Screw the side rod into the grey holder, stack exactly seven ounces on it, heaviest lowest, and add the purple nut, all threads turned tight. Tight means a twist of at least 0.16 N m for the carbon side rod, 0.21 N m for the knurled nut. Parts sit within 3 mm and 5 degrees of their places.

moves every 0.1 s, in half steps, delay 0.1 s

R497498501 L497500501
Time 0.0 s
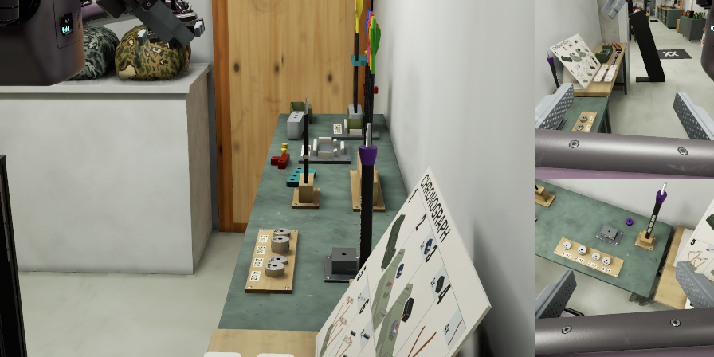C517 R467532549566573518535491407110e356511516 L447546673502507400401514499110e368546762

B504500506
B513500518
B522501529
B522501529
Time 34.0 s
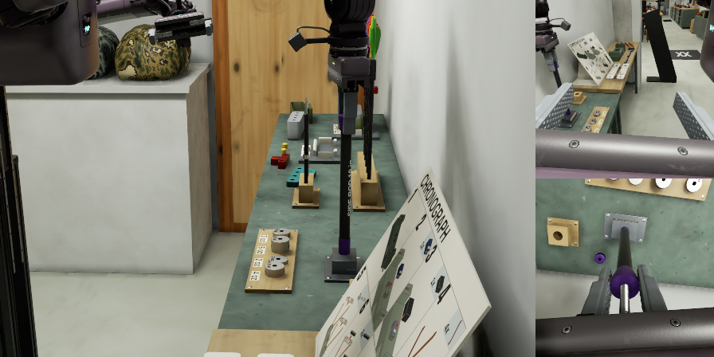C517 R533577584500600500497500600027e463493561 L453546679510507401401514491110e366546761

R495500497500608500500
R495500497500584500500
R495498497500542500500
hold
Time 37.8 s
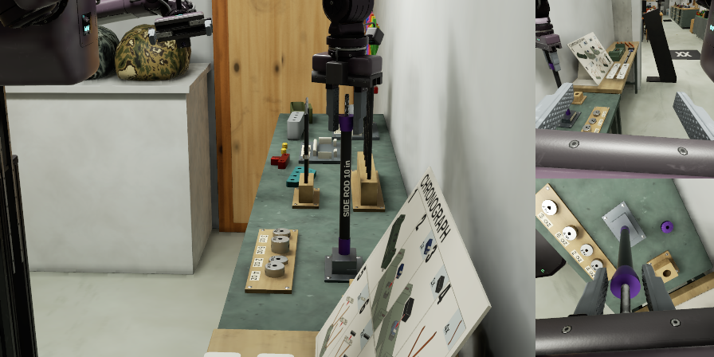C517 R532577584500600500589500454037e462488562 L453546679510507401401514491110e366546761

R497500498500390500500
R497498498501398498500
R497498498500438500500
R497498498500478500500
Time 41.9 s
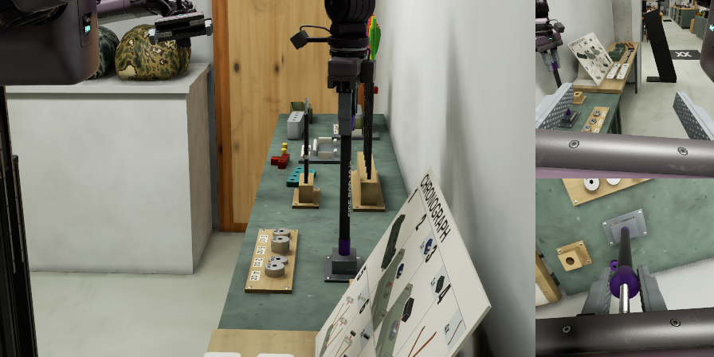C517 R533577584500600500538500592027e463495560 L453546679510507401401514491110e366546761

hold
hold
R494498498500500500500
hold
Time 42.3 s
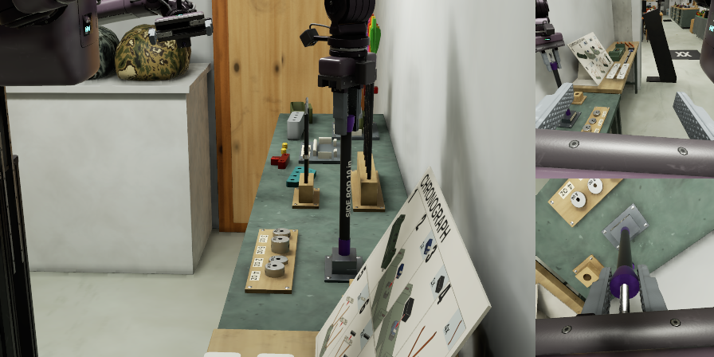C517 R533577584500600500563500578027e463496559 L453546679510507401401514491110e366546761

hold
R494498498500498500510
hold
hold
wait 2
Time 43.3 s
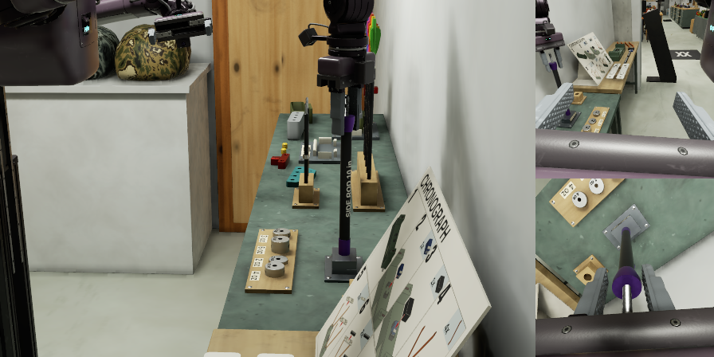C517 R532577584500600500561500579037e463496560 L453546679510507401401514491110e366546761

R497498498500394500500
R496498500502392501500
R497498501502390501500e496480514
R498500499501390498500
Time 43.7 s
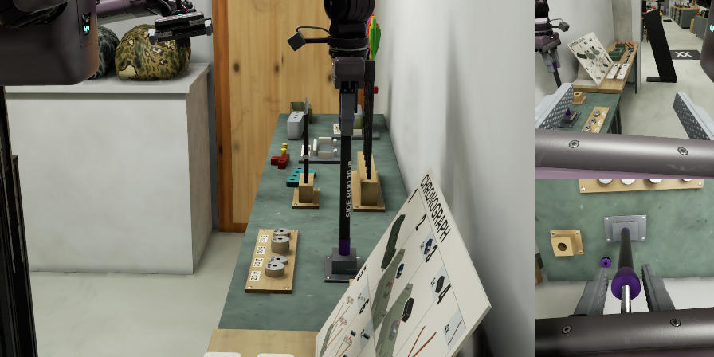C517 R532577584499600500492500600037e463493561 L453546679510507401401514491110e366546761

R497498498501390498500
R497498498500392500500
R498498499500392500500e504500509
R498500499500392500500
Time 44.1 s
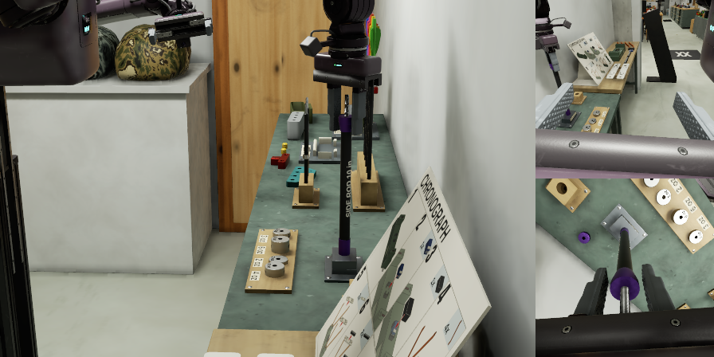C517 R532577584500600500421500561037e462488563 L453546679510507401401514491110e366546761

R498500496500390500500e502502504
R497498498500390500500e503506502
R497498498500392500500e502506501
R497498498500392500500
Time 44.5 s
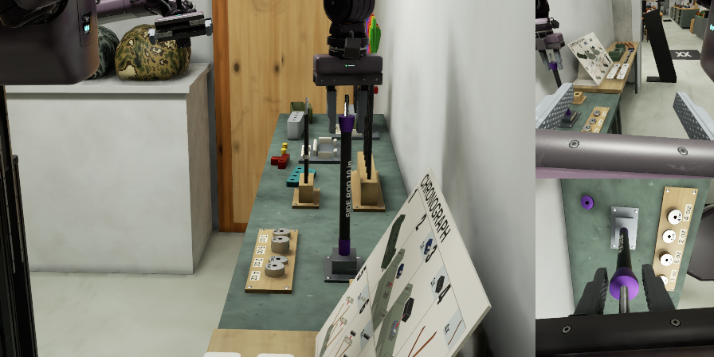C517 R533577584500600499401500483037e462488563 L453546679510507401401514491110e366545762

R498498499500390500500e503502507
R497498501501390498500e503506499
R497500498502390501500e503508499
R497498498502390501500e504504505
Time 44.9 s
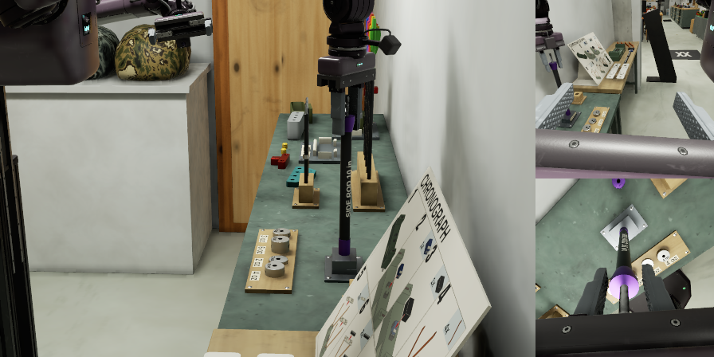C517 R532577584500600499446500416037e462488563 L453546679510507401401514491110e366546761

R498500499500392500500e502504504
R497500501500392500500e502504504
R496498500500390500500e503506502
R497498498500390500500
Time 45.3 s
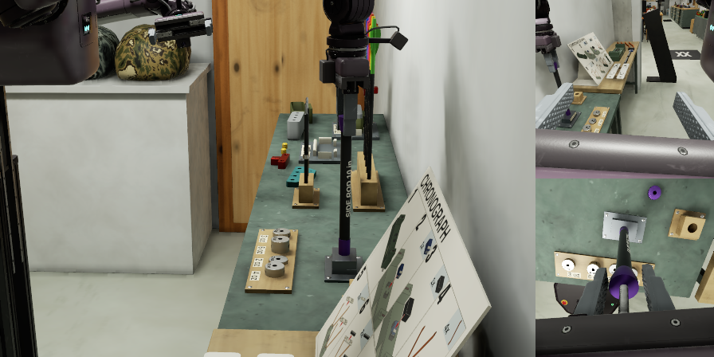C517 R533577584500600500525500403037e462488563 L453546679510507401401514491110e366545761

R497500498502392501500e503502507
R498498499502390501500e503508502
R498500496500390500500e503508502
R497500498500392500500
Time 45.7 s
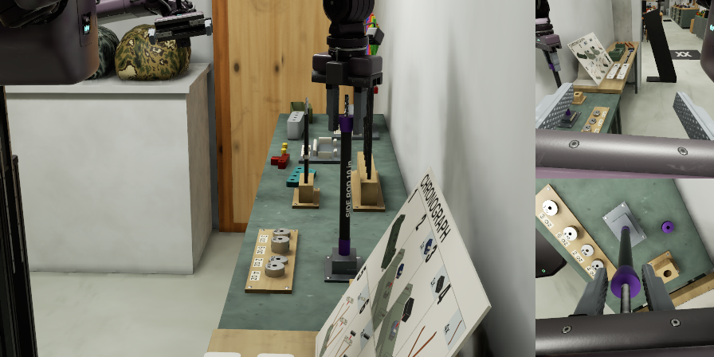C517 R532577584500600500589500454037e462488562 L453546679510507401401514491110e366545761

R497498498500392500500
R497496501502398501500
R496498500502436501500
hold
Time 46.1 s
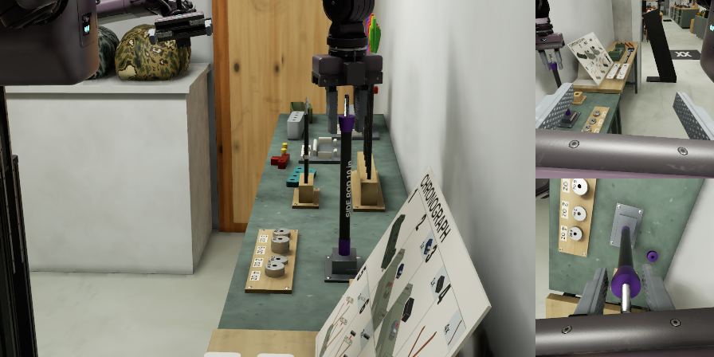C517 R532577584500600500595500532037e461485564 L453546679510507401401514491110e366546761

hold
R498500496500500500463
hold
hold
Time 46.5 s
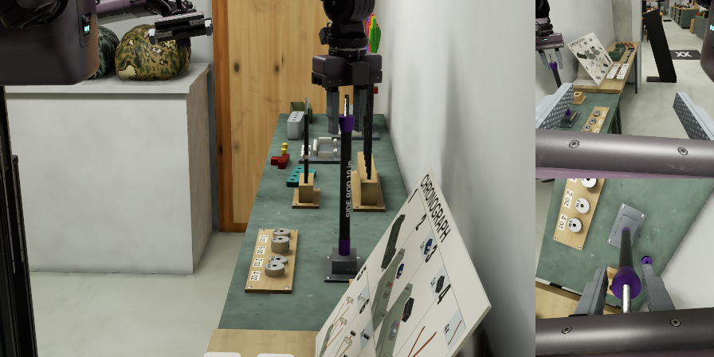C517 R532577584499600500591500541037e461485565 L453546679510507401401514491110e366546761

hold
hold
hold
R494498498500506500500
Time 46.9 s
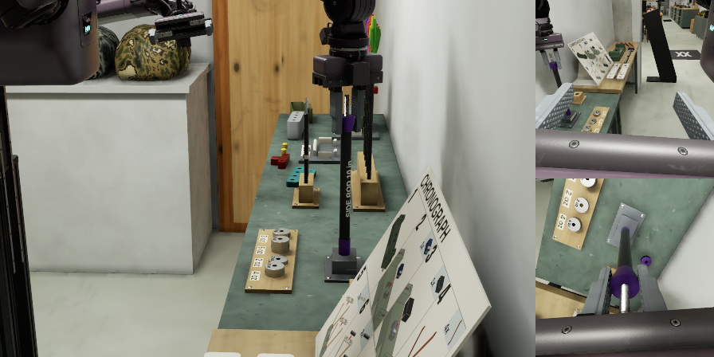C517 R533577584500600500591500541027e461485565 L453546679510507401401514491110e366546761

R496498500500538500500
R496498500500572500500
R496498500500588500500
R497500498500590500500
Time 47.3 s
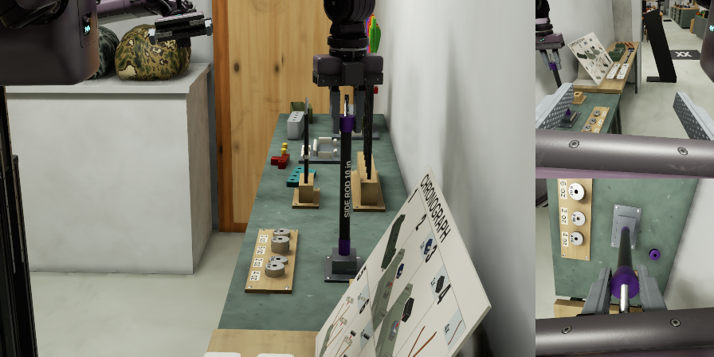C517 R533577584500600500600500506027e461486563 L453546679510507401401514491110e366546761

R497500498500590500500
R496500500500588500500
R497500498500588500500
R497500498500586500500
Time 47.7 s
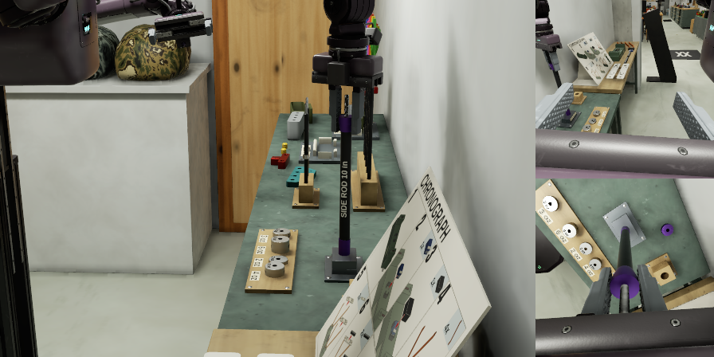C517 R533577584500600500582500442027e462491561 L453546679510507401401514491110e366546761

R497500498500572500500e505510503
R497500498500558500500
R497498498498552499500
R497498498498552499500
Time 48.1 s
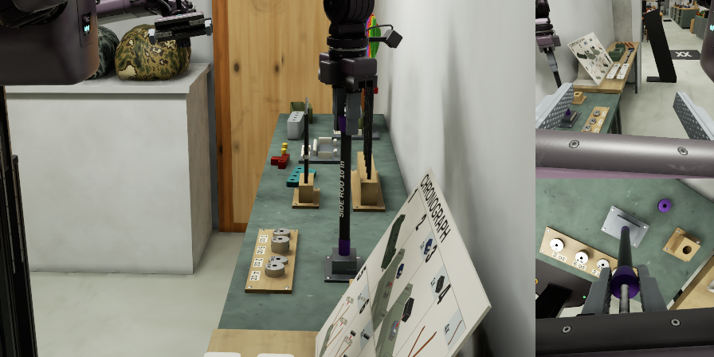C517 R533577584500600500542500409027e463493560 L453546679510507401401514491110e366546761

R497498498498552499500e502496508
R497498498498552499500
R497498498500554500500
R499498497500554500500e503502507
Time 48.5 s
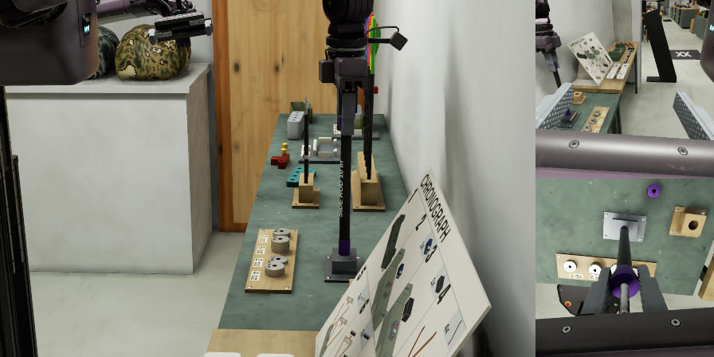C517 R532577584500600500506500400028e463493560 L453546679510507401401514491110e366546761

R501498498498554499500
R499498497500550500500e501500506
R498498496500532500500
hold
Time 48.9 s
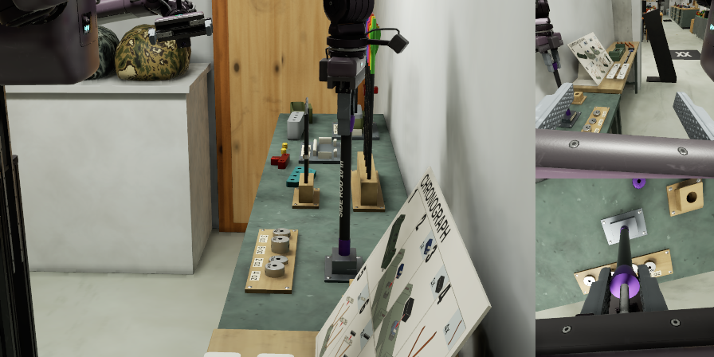C517 R532577584500600500472500404028e463493560 L453546679510507401401514491110e366545762

hold
R498498496500504500523
hold
hold
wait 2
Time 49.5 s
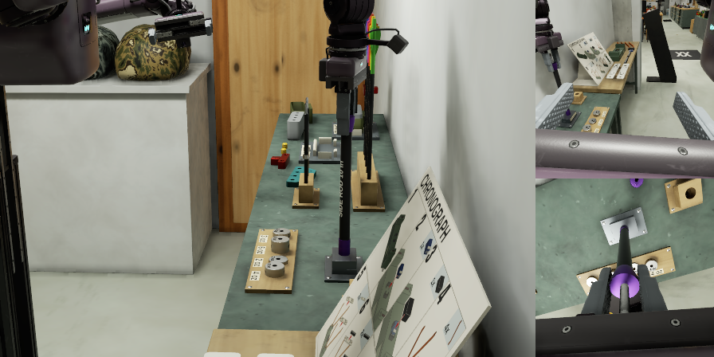C517 R532577584500600500469500405029e463493560 L453546679510507401401514491110e366545762

hold
R494500501499500497500
R483500504
R467500508499500494500
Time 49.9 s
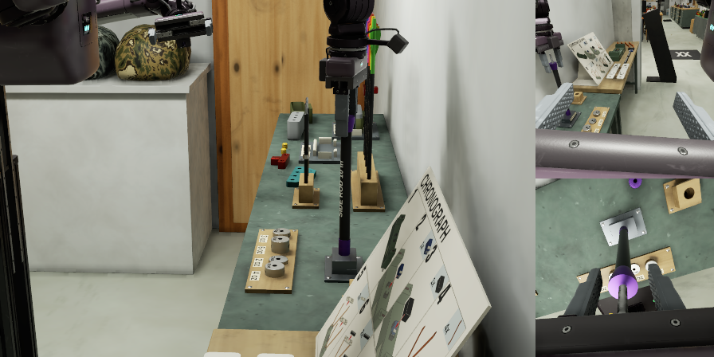C517 R532577584500600500468500405050e463493560 L453546679510507401401514491110e366545761

R443508512496500488500
R427518511494496480500
R437524503497488475500
R457530497500480474500
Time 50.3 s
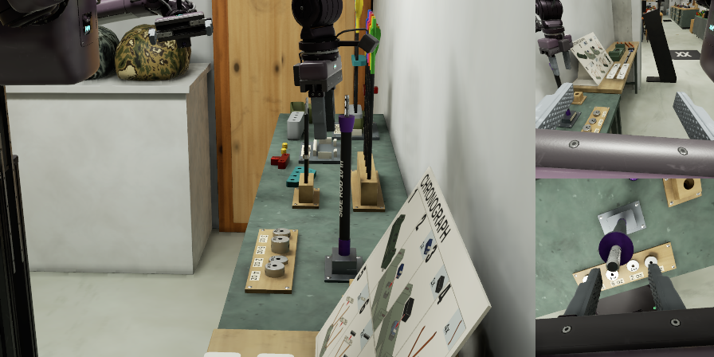C517 R522579586510599497469500405050e456492547 L453546679510507401401514491110e366545761

R470538491503474473500
R475546487503474473497
R476548485503474473500
R476546485503474473500e447548445
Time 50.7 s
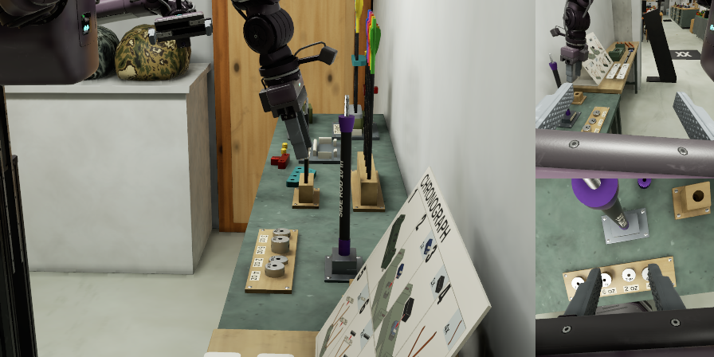C517 R514587585530595501487505401050e445497533 L453546679510507401401514491110e367545762

R476546485501474472500e438556444
R476546485502474471500e430556449
R475546487504476472500e426560453
R475546487503476473500e425554462
